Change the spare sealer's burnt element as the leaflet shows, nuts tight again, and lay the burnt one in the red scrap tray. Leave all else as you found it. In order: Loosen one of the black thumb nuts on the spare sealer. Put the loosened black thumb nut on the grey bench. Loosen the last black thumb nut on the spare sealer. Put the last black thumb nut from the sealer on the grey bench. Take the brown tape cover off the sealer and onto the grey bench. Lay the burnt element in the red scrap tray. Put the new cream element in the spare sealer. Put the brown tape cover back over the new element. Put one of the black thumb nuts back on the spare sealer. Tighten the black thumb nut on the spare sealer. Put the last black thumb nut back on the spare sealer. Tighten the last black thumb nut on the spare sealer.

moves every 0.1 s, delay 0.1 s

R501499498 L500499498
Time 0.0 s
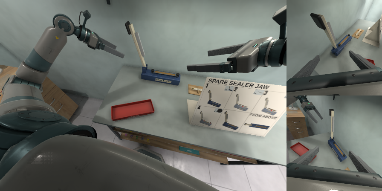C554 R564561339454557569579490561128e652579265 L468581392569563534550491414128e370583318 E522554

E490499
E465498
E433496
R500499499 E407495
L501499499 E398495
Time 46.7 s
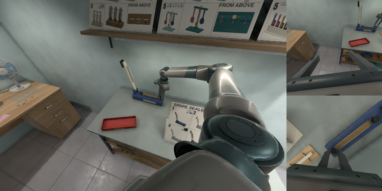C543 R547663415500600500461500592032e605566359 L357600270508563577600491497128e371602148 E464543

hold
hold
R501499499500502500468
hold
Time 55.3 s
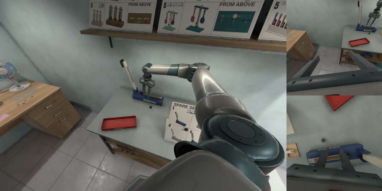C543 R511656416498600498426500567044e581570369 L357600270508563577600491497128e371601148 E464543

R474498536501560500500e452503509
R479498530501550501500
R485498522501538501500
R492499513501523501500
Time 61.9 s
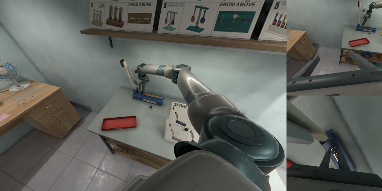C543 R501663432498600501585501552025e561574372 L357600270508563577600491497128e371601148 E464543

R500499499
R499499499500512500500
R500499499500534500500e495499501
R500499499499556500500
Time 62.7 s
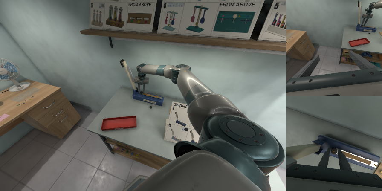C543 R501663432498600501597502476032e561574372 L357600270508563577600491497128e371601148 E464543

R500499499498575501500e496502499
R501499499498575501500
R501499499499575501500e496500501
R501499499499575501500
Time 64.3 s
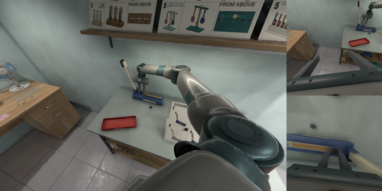C543 R501663432498600501410498543032e560575372 L357600270508563577600491497128e371601148 E464543

R501499499499575501500
R501499499499571502500e499501500
R501499499499563501500
R501499500500548501500
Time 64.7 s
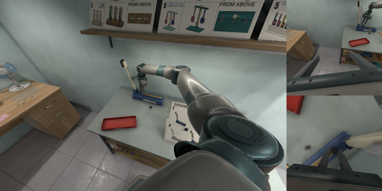C543 R501663432498600501470498595032e560575372 L357600270508563577600491497128e371601148 E464543

R501499499500529501500
hold
R501499499500504500500
R501499500500501500468
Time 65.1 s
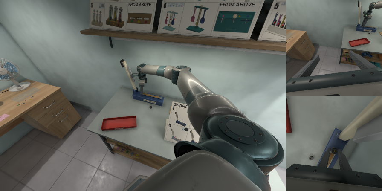C543 R501663432498600502503498600032e561575372 L357600270508563577600491497128e371601148 E464543

hold
hold
hold
R500499499500487500500
R500499499501465500500
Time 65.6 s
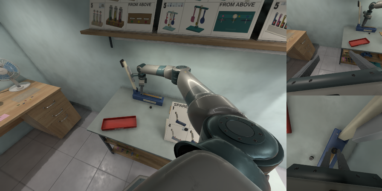C543 R501663432498600501503499600023e561575372 L357600270508563577600491497128e371601148 E464543

R500499499501444499500e495498501
R500499499501432499500
R500499499502427499500
R501499499502425499500
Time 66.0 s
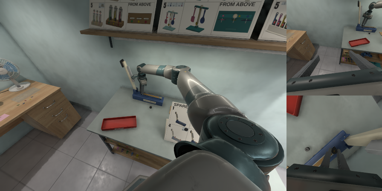C543 R501663432498600501456498590023e560575372 L357600270508563577600491497128e371601148 E464543

R501499499502425499500e497498500
R501499498502425500500
R501499498502425500500
R501499498502425500500
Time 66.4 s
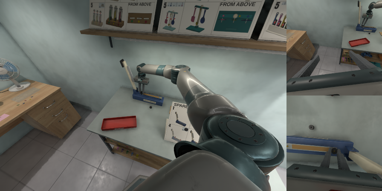C543 R501663432498600501408498538023e560574372 L357600270508563577600491497128e371601148 E464543

R501499498502425499500e498499500
R502499498502425499500
R502499498502425499500
R502499498502425499500
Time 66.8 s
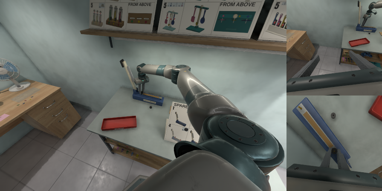C543 R501663432498600501415499448023e561574372 L357600270508563577600491497128e371601148 E464543

R502499498502425498500e495499501
R503499499502425498500
R503499499502425498500
R503499499503425498500
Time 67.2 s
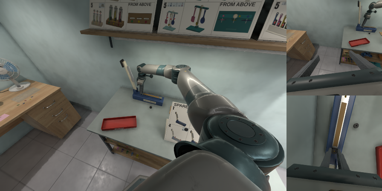C543 R500663432497600501481500402023e561574372 L357600270508563577600491497128e371601148 E464543

R503499499503425499500e497500501
R503499500503425499500
R503499500503425499500
R503499500503425499500e499498500
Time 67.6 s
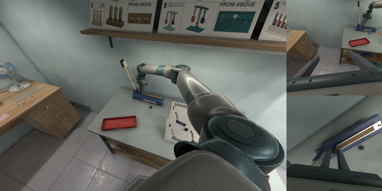C543 R501663431498600500560501420023e560574372 L357600270508563577600491497128e371601148 E464543

R502499500503425500500
R502499500502425500500
R502499500502429500500
R502499501502436500500
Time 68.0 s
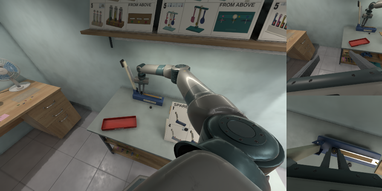C543 R501663431498600500600502491023e560574372 L357600270508563577600491497128e371601148 E464543

R502499501502452500500e499498500
R501499500502471500500
hold
R501499500
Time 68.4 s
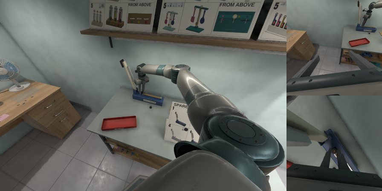C543 R501663432498600500589502546023e560574372 L357600270508563577600491497128e371601148 E464543

hold
hold
R501499500500500500515
R501499500500500500509
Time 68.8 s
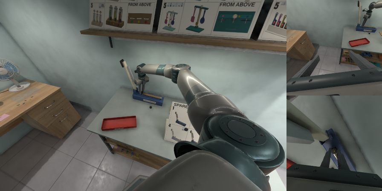C543 R501663431498600501585501552023e560573372 L357600270508563577600491497128e371601148 E464543

hold
hold
R501499499500504500500
R501499499500523500500
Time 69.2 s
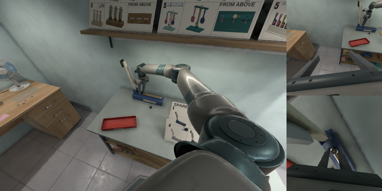C543 R501663432498600501585501552032e560573372 L357600270508563577600491497128e371601148 E464543

R501499499500546501500
R501499499499564501500
R501499499499572501500e497501500
R501499500498574501500
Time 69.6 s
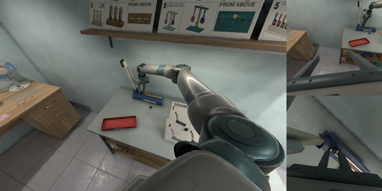C543 R501663432498600501599502516032e561574372 L357600270508563577600491497128e371601148 E464543

R501499499499574501500
R500499499499575501500e497499500
R501499499499575501500
R501499500498575501500
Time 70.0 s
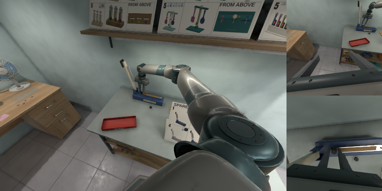C543 R501663432498600501579502439032e561574372 L357600270508563577600491497128e371601148 E464543

R501498500498575501500
R501499499498575501500
R500499499499575501500e495500501
R501499498499575501500
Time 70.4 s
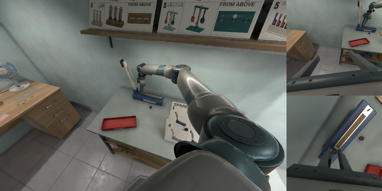C543 R501663432498600501507501400032e560574372 L357600270508563577600491497128e371601148 E464543

R501499499499575501500
R501499499498575501500
R501499499498575501500e495502500
R501499499498575501500
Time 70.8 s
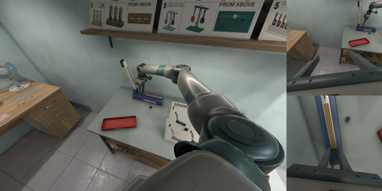C543 R501663432498600502431500428032e561574372 L357600270508563577600491497128e371601148 E464543

R501499499499574501500
R501499499499574501500e497501500
R501499499499575501500
R501499499499575502500
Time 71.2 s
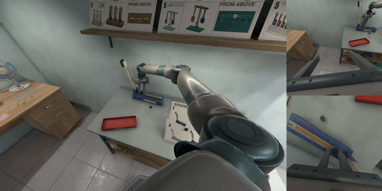C543 R501663432499600501400499502032e561575372 L357600270508563577600491497128e371601148 E464543

R500499499499575502500e496501501
R501500499499575502500
R501499499498574501500
R501499499498568501500
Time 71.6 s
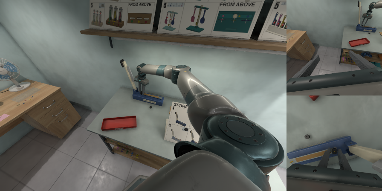C543 R501663432498600502435498576032e561575372 L357600270508563577600491497128e371601148 E464543

R501499499499558501500e497501500
R500499499500538501500
R500499500500520501500
R501499499
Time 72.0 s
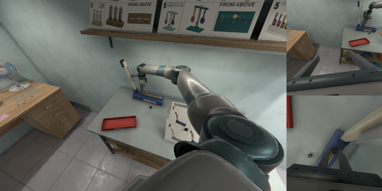C543 R501663432498600501497499600032e561575372 L357600270508563577600491497128e371601148 E464543

R501499499500502500468
R501499499
hold
hold
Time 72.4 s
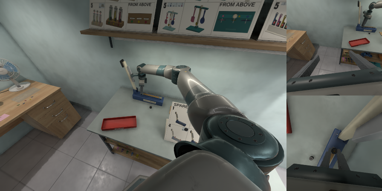C543 R501663432498600501503499600023e561575372 L357600270508563577600491497128e371601148 E464543

R501499499500496500500
R501499499500477500500
R501499499501454499500
R501499499501436499500e496498500
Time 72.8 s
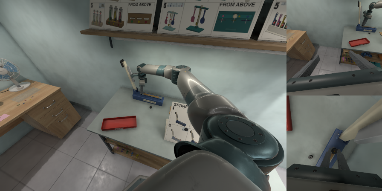C543 R501663432498600501491499600023e561575372 L357600270508563577600491497128e371601148 E464543

R501499499502428499500
R501499499502426499500
R501499499503425499500
R501499499502425499500e498499499
